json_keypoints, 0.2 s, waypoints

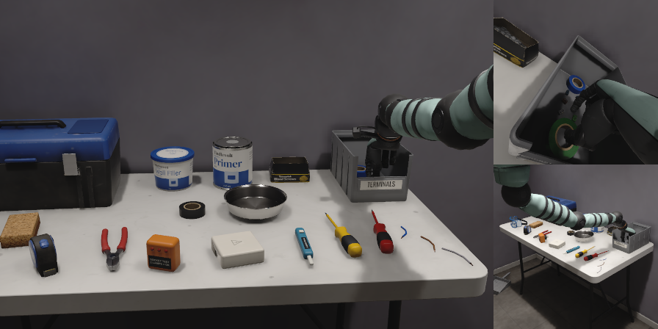R 748 63 781, 0 0 -100, 100 -8 0, 19, tips 15 23 124, 23 70 125, 5 43 74, -11 40 66, -27 38 60. Base. Camera -505 385 1254, 94 1 -33, 1 -100 0
{"arm": {"points": [748.3, 62.6, 901.5, 728.7, 64.4, 781.5, 767.8, 61.2, 781.5], "thumb": [14.9, 22.7, 123.9], "index": [22.6, 70.4, 125.5], "middle": [5.0, 43.5, 74.2], "ring": [-11.3, 40.5, 66.1], "little": [-27.1, 37.8, 59.5]}, "base": [0.0, 0.0, 0.000]}

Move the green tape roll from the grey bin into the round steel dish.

{"arm": {"points": [748.3, 62.6, 897.5, 728.7, 64.4, 777.5, 767.9, 61.2, 777.5], "thumb": [14.8, 22.6, 123.9], "index": [22.7, 70.6, 125.5], "middle": [5.0, 43.5, 74.7], "ring": [-11.3, 40.6, 66.2], "little": [-27.1, 37.8, 58.9]}, "base": [-0.1, -0.1, 0.000]}
